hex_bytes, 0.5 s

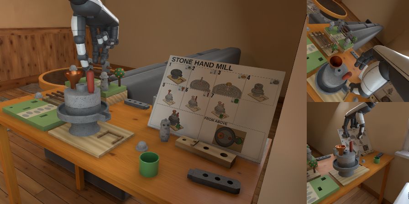R -183 141 718, 1 100 2, 26 -3 96, 62, tips 21 25 177, 34 108 178, 9 109 178, -14 57 94, -30 55 85. Camera 414, 2 35 94, 100 -5 0

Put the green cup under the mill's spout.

3715979E08298195E3722800800800800800800800800800800800800800800800
